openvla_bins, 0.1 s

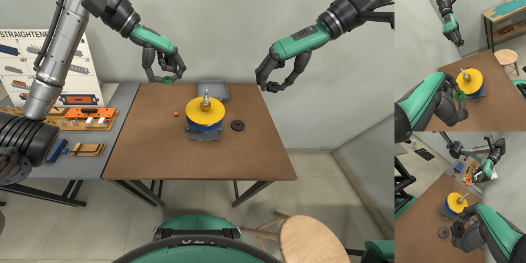R 210 -128 377, 0 60 80, -99 -9 6, 35, tips 15 21 124, 24 71 125, 6 70 125, -10 43 56, -22 41 51. L -83 -140 388, 4 73 69, -96 21 -17, 12, tips 18 -28 107, 17 -64 108, 7 -45 63, -11 -42 56, -22 -42 51. Base. Head 0 45. Camera 1269, 0 -60 -80

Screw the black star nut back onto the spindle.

130 126 129 128 130 131 54 128 128 128 128 128 128 128 128 128 128 128 128 128 128 128 141 128 129 128 128 128 0 128 128 128 128 128 128 128 128 128 128 128 128 128 128 128 128 128 128 128 128
